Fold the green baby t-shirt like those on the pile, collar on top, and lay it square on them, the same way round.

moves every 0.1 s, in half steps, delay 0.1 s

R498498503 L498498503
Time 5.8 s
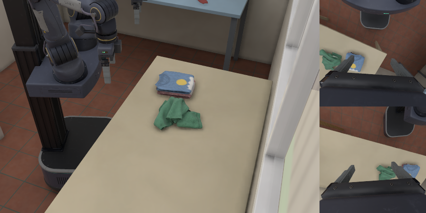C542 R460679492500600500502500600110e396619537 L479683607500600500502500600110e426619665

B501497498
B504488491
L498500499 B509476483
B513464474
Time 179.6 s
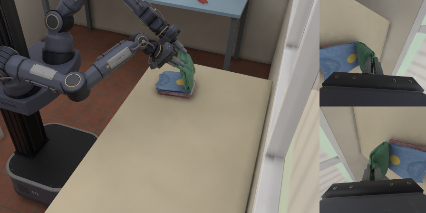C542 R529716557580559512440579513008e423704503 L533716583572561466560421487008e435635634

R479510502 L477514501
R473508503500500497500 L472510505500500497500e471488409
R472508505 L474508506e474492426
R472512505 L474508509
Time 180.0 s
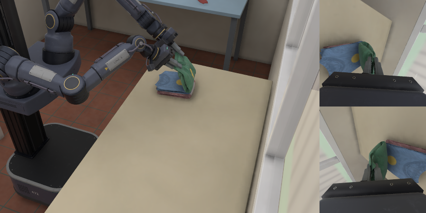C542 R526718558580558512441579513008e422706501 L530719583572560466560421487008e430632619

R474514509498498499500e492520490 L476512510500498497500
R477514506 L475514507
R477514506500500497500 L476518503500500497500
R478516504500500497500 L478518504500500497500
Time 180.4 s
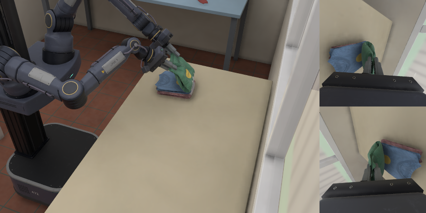C542 R521721559581557512441580513008e421709498 L525721585573559466558420487008e426631610

R479518505500500497500 L479518505500500497500
R479518505500500497500 L481518506501500496500
R479522505498500496500 L479522505501500496500
R481524503498500496500 L481522503498500496500
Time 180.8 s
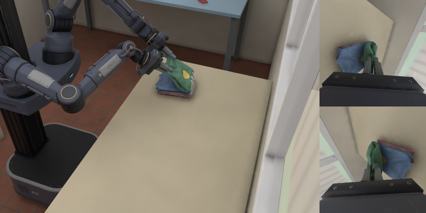C542 R517725560582555512443581513008e419712496 L521725586575557466556418487008e425633603

R482524505e490528493 L481524503498500496500
R483524503500500497500e492528497 L484524506
R486520502501500496500e491516491 L486520502500500497500
R488514504e494500491 L489514502500500497500
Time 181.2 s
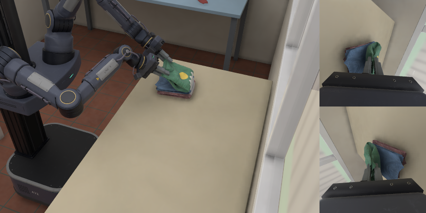C542 R513731560584554511445583512008e417717494 L518731587576555465554417488008e426636597

R494506501 L493508503
L496502502
hold
hold
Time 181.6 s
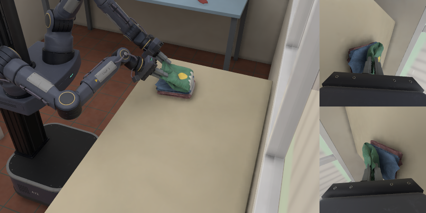C542 R512733561584552511447584512008e416718493 L516733587577554465553416488008e427638595

R494504501498500499500 L497504500
R493510503 L494510501498500499500
R493516503500500497500 L492516501500500497500
R493518503e496500492 L493518503500500497500
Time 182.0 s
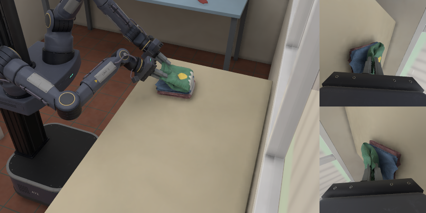C542 R512734561585552511447584512008e416718493 L516734587577553465553416488008e427639594

R492518501e497492490 L493518503
R494516501498500499500e497494493 L493516503
R494516501e498498496 L493516503
R494516501e497506498 L494516501
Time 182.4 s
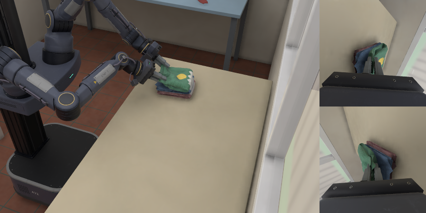C542 R511738561585551511448585511008e415718492 L515738587578553465552415488008e429642592

R494514501 L496514499
R496514502 L496514499
R497514500 L497514500
R497512500e501492498 L497512500
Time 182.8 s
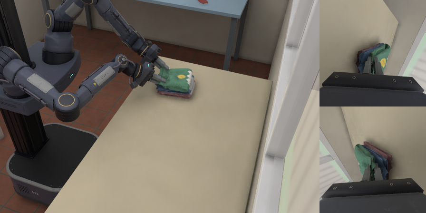C542 R510742561585551511448585511008e415719492 L514742587578552465552415488008e430644590

R497508500e502484497 L497508500
R497504500e502484497 L496506502
R497504500e501492498
Re501492498
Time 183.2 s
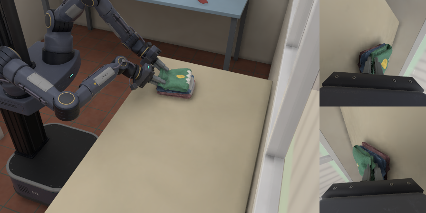C542 R510743561586551511448585511008e415717491 L514744588578552465552415488008e432646589

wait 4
R499498502
L499500502
hold
R500500500
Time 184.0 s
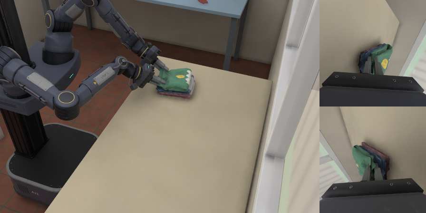C542 R510744562585551511448585511008e415716491 L514744588578552465552415488008e432646589

hold
hold
R499498502500500500512 L500498500500500500512
R502494501 L503492500
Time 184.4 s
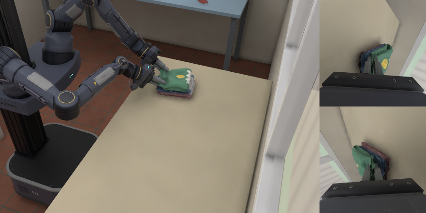C542 R510744562585551511448585511008e415716491 L514744588578552465552415488008e432646589

R503488500500500500524 L504488501500500500524
R506486499 L506486499
R506488499 L506488499
R500492500 L500490500
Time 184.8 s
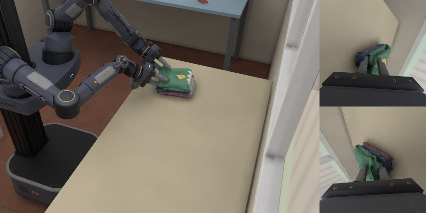C542 R511742561585551511448585511032e416715491 L515742587578552465552415488032e431645590

R492496501 L492494501
R486498502 L486498502
R486498502 L484498501
R485496504 L483498503
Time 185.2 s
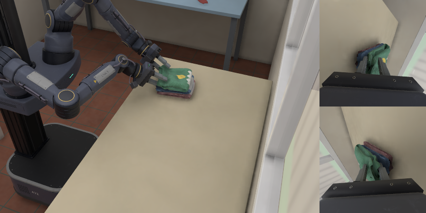C542 R510741562585551511448585511032e416714491 L514741588578552465552415488032e430644590

R482496505e497508498 L483498503
R479498505 L482498505
R479500505 L481498503500500500503
R481498503 L479496505500500500503
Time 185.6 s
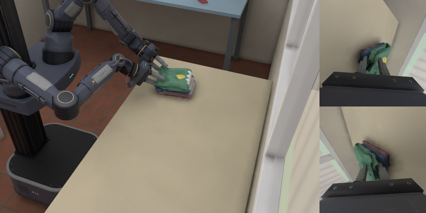C542 R506741563585551511448585511032e415715490 L511741588578552465552415488032e429643590

R479498505 L479498505
R479498505 L478498507
R478498504500500500503 L478498507498500499503
R478494504 L478494507
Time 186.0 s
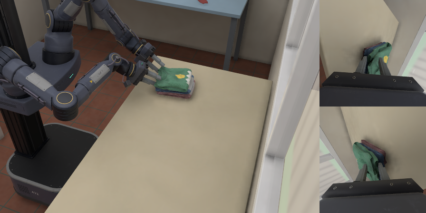C542 R502741563585551511448585511032e414716489 L506741589578552465552415488035e428642590

R478492504500500500506 L478492507500500500503
R476490503e495504494 L477490508e488492496
R474488502500500500503 L476488510500500500503e487492498
R474486502 L476486510e487488505
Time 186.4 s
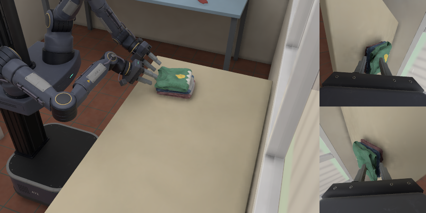C542 R498739564585551511448585512041e413715488 L502739591578552465552415489041e426640590

R473482500 L476484513500500500503
R473482500 L476482513
R473482500500500500506 L475482512500500500503
R472482498 L476480513
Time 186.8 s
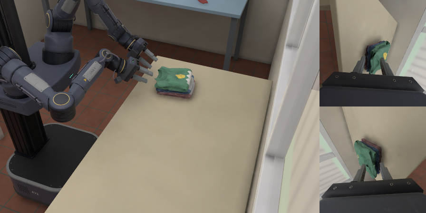C542 R492736564585551511448585511047e412714486 L497736593578552465552415489047e422637592

R472478495500500500504 L477480516501500498504
R470476494 L476476517
R469474493500500500504e490494486 L476474520500500500504
R470474491 L477472523
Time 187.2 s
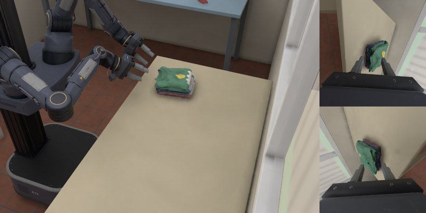C542 R486732563585551511448585512055e411712484 L492732597578552465551415488055e418632595

R472474490500500500503 L478474521500500500503
R474474492 L481476521
R474478492 L482476519
R480480493 L486480517
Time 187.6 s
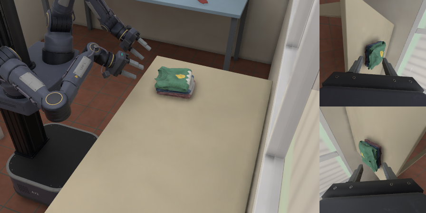C542 R481727561585551511448585512058e409709481 L488727601578552465552415488058e413627602

R483486496 L489486512
L493494507
L496496502
hold
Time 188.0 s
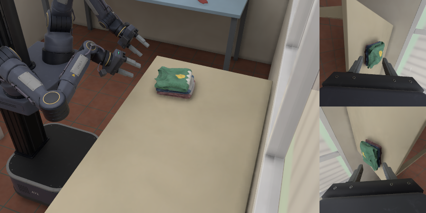C542 R478725560585551511448585512058e408707479 L486725603578552465552415488058e410624607

hold
L505496496496496502500
L510494492493494507500
L512492489490490510500
L515490486489488512497
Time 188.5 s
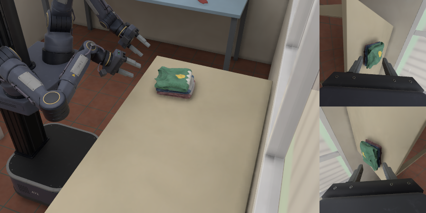C542 R478725560585551511448585512058e408707479 L488724602577553465554416492058e410623608

L519488484486486512500
L521488483485486514500
L521488483484484516500
L523486482485482519496
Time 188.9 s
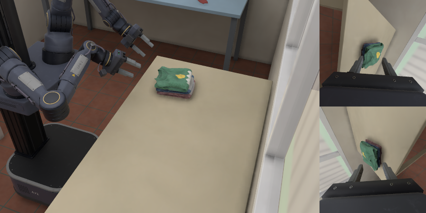C542 R478725560585551511448585512058e408707479 L492722599576557468562421505055e408621612

L524486480483480517500
L527488480483480517500
L525490478483478517500
L527490480483478517497
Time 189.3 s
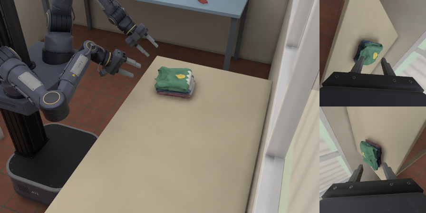C542 R478725560585551511448585512058e408707479 L497720595572563470569432523051e408620618

L525490478483478517500
L524492480486478517500
L522494479486478517500
L520496478487478515496
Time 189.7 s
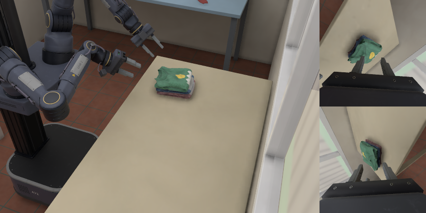C542 R478725560585551511448585512058e408707479 L503718590568569474572444542048e411621622

L522500479487478515500
L522502476487478515500
L523504477486478517500
L523506474486476517497
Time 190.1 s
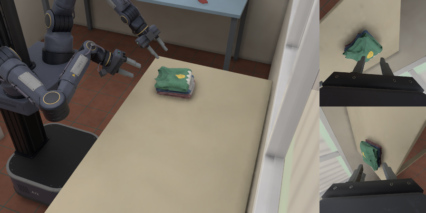C542 R478725560585551511448585512058e408707479 L508718586564574478569458558044e416623622

L524506476486474517500
L524508473486472517500
L524510473486472517500
L524510473487472518496
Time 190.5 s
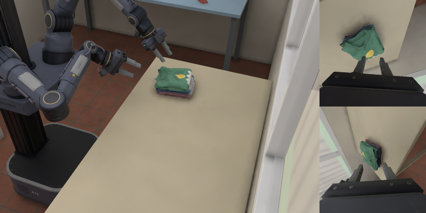C542 R478725560585551511448585512058e408707479 L514720580558580481561473575041e422627618

L524512473487470518500
L521512473489472516500
L520514475490472515500
L519514477492474514500
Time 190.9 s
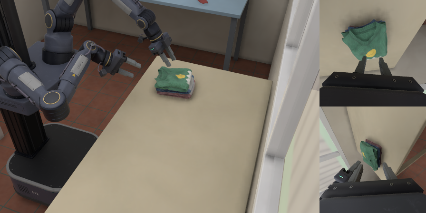C542 R478725560585551511448585512058e408707479 L519723574550585485546488588037e428632611

L517514480494476513500
L515512481493478510497
L513514485494482508500
L511514488495486507500
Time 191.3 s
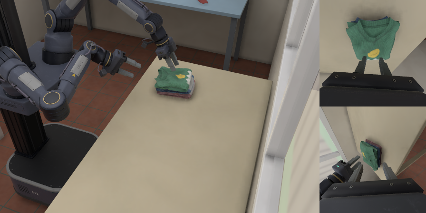C542 R478725560585551511448585512058e408707479 L523726569544589489531496595037e433638604

L507514493497490505500
L503512495498494503500
L500514497
L498516499
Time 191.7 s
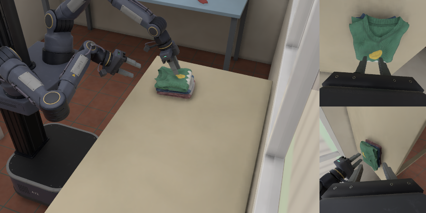C542 R478725560585551511448585512058e408707479 L525730567541591490523500597034e436642601

L497520500
L499520502
L499522502
L499522502
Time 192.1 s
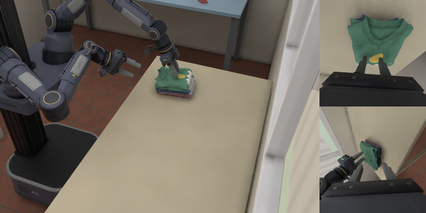C542 R478725560585551511448585512058e408707479 L525734567541591490523500597034e437644601

L497522500
L497522500
L497520500
L499516502
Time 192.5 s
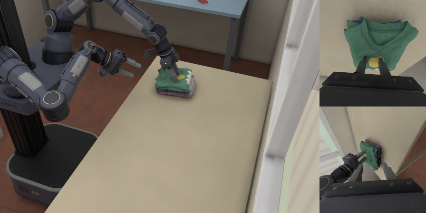C542 R478725560585551511448585512058e408707479 L525739567541591490523500597034e438646600

L499512502
L497510500
hold
hold
